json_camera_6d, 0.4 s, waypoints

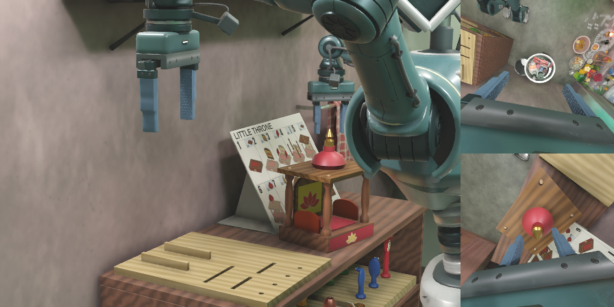R 255 -64 1966, 0 98 20, -98 4 -19, 57. L -86 -52 1093, 0 98 20, -36 18 -91, 110. Base. Camera 1403, 0 -98 -20
{"right": {"position": [0.255, -0.064, 1.966], "rotation": [0.191, 0.193, -0.962, -0.982, 0.036, -0.187], "gripper": 0.057}, "left": {"position": [-0.086, -0.052, 1.093], "rotation": [0.931, 0.077, -0.357, -0.365, 0.185, -0.912], "gripper": 0.110}, "base": [0.000, 0.000, 0.000]}

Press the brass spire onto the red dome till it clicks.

{"right": {"position": [0.249, -0.094, 1.903], "rotation": [0.192, 0.192, -0.962, -0.981, 0.036, -0.189], "gripper": 0.070}, "left": {"position": [-0.086, -0.052, 1.093], "rotation": [0.931, 0.078, -0.357, -0.365, 0.185, -0.912], "gripper": 0.110}, "base": [0.000, 0.000, 0.000]}
